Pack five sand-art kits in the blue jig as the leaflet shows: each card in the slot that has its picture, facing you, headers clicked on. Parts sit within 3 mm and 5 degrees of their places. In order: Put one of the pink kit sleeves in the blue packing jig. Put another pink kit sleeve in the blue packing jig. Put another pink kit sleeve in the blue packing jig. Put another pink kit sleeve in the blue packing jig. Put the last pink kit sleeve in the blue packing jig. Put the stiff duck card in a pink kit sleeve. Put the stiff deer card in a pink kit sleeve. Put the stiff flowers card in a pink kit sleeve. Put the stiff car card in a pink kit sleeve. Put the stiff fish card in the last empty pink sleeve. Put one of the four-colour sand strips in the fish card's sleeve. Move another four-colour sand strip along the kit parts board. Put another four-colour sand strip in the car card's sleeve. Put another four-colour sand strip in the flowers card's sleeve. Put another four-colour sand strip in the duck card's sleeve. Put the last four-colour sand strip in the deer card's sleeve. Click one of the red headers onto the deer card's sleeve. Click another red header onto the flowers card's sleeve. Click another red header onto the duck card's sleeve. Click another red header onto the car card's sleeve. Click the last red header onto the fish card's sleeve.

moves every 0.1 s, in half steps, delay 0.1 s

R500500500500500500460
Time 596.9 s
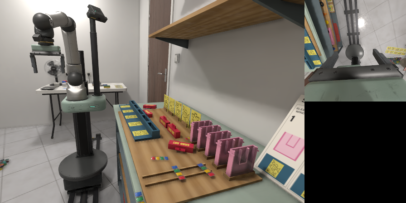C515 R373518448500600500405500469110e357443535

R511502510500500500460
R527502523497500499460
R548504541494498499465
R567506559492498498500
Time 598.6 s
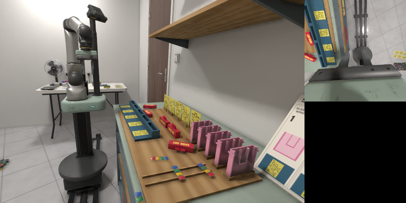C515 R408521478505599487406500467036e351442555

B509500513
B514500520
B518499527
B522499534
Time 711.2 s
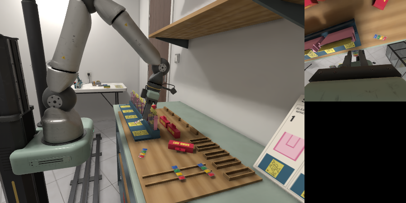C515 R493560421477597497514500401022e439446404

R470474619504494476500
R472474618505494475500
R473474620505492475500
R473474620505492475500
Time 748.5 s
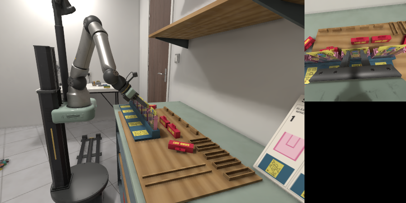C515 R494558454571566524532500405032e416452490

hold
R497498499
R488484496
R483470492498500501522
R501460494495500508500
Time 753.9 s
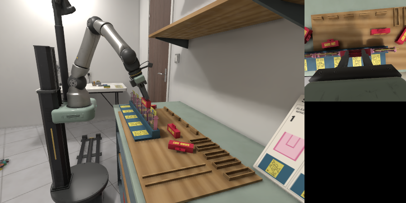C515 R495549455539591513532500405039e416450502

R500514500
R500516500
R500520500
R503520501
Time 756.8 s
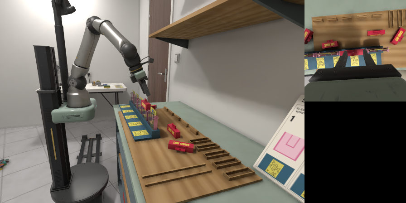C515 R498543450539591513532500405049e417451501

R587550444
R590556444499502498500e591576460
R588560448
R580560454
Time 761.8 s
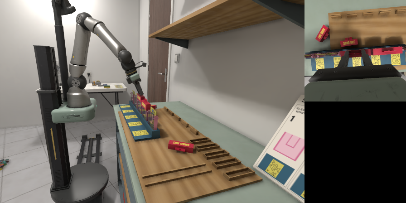C515 R486549482539591513532500405039e397444509

R501518502
R501518502498500501500
R503518501
R503524501
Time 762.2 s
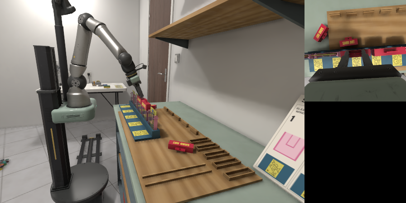C515 R486552482539591513532499405039e400444509

R503524501
R500520500
R500510500
R497498499
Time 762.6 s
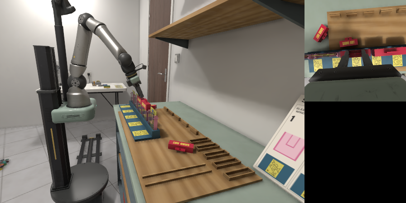C515 R486552482539591513532500405039e400445509

R497488499
R499482498500500500500
R499486498
hold
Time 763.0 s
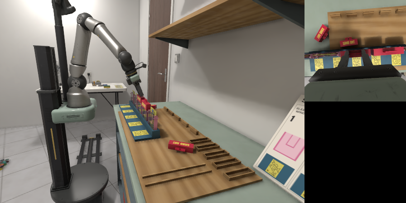C515 R486550482539591513532500405039e398444509

hold
hold
R500510500
R500516500
R500514500
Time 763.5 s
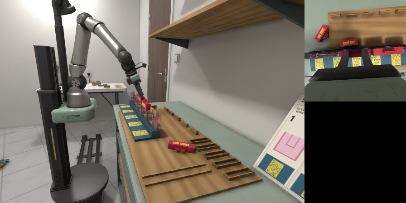C515 R486551482539591513532500405039e399444509

R499506498500500500510
hold
R500500500
hold
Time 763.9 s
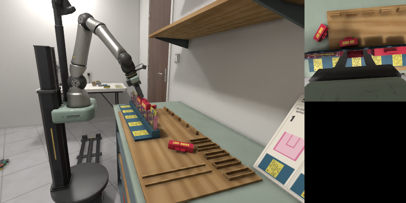C515 R486552482539591513532500405049e400444509

R500496500
R493478497
R489458498500502500500
R483448504499510503500
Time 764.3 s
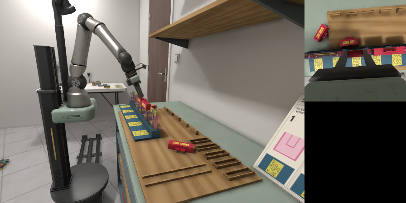C515 R486550482539591513532500405049e398444509

R483454514500520504504
R480476527500536507500
R481502541501550509500
R486516549502558511500
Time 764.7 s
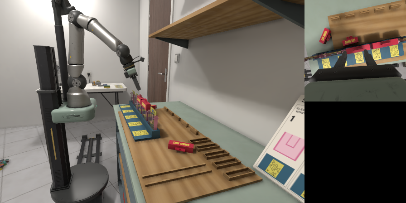C515 R481541485537593507517500401053e385442506

R489522550503564512500
R499522553505568511500
R508520557508574512500
R521514555511576510500
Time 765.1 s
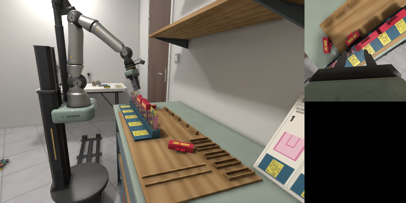C515 R479545496529595493470502405053e386442508

R531510552513576509500
R536508553513576509500
R544510553513576506500
R542520554514576503500
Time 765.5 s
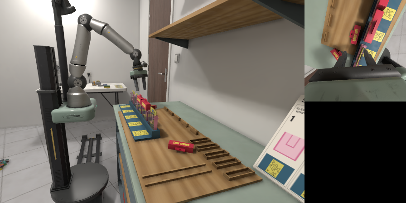C515 R486548508516598488422505438053e398444517

R536532555514576500500e557528551
R531550559513574499500
R523568561514574496500
R516582559513568494500
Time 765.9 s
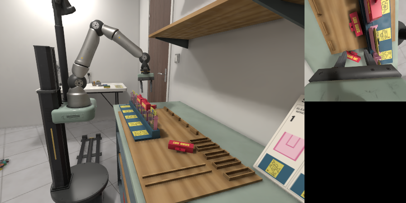C515 R494555521508599491401507492053e412451528

R509590551511558495500
R504578533507538496500
R503556515503518498500
R502530506502506499500
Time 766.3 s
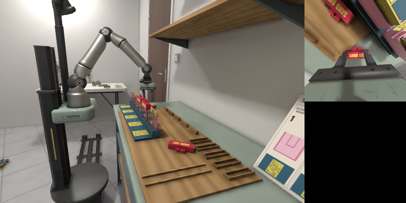C515 R497573531508600495407509535053e421458538

R501512502502502499500
hold
hold
R497520499
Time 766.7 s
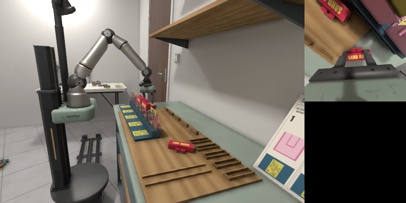C515 R497577532509600496408510538053e423460539

R497538499499498498500
R499542498
R500534500
R500518500
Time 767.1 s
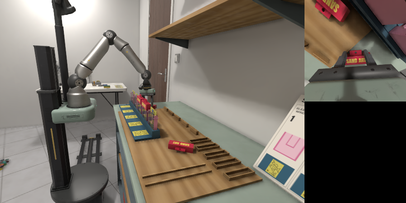C515 R496584532509599495408510538053e427462540

R500506500500500500477
hold
hold
hold
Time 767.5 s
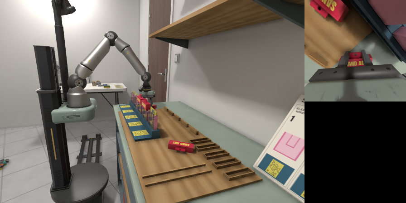C515 R497586532509599495408510538039e428463541

R500496500
R500476500
R499454498
R499434487500492500500
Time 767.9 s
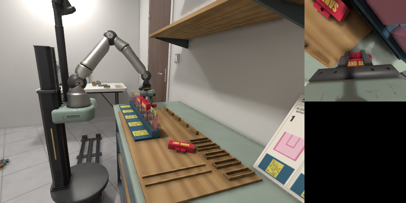C515 R497583532509599495408510538039e427462540

R502422473499482503500
R502412456499474503500
R501410447501468502500
R501410435501460502500
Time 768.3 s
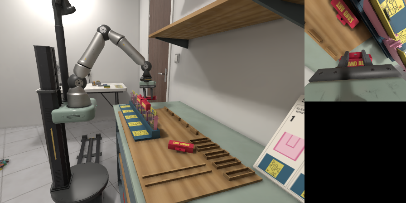C515 R497565525509600497403510523039e419455533

R502412425501452502500
R501420413500446504500
R502430404500440504500
R502448396499434503500
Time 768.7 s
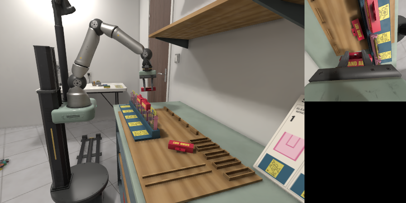C515 R497546507508600501402508484039e412449521

R501462387499430503500
R502476382498428504500
R502490382497426502500
R502496382492428495500
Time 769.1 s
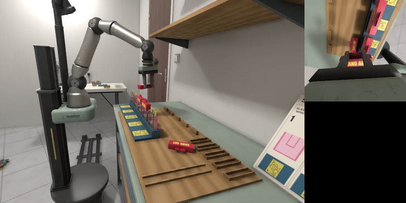C515 R497538481504600504424506436039e414450511

R505498382488428489500
R509500389483434478500
R512500400482440464500
R512496416485448450500
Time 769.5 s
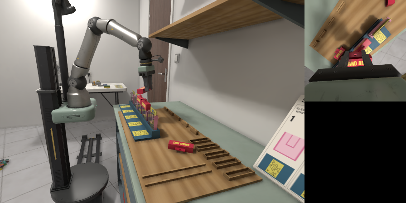C515 R499538456516599499467504406039e417451502

R515494431488458444500
R515494450492468443500
R513492465495476444500
R510490472499482446500
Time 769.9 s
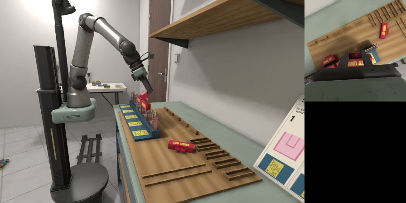C515 R502537441559581502500502400039e406448492

R509490473501482447500
R510490472504480440500
R511486469507478434500
R510488467512476430500
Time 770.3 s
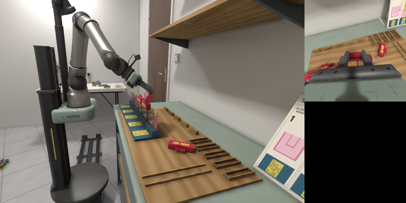C515 R504535436584554512514501401039e404450483

R507494467513476432500e541560397
R505508471514480441500
R501524480513484454500
R500536488510490472500
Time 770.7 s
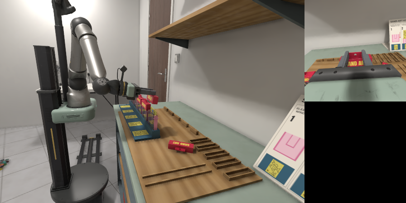C515 R505536428595506531531499405039e412465458

R500540496506496487500
R501526502
hold
hold
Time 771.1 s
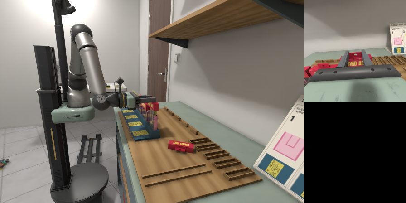C515 R505542427594499533533500406039e415471452

hold
R501504502
R501510502498500501500
R501520502
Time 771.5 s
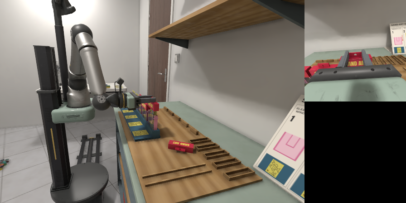C515 R505542428594500533533500406039e415471452

R500524500
R500522500
R500516500
R500514500
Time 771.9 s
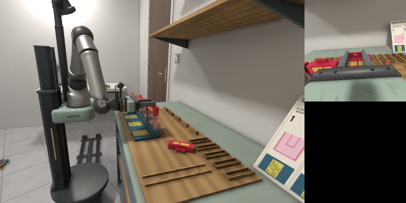C515 R505547428594500533533499406039e417474451

R500514500
R500518500
R500520500499500503500
R500520500499500506500
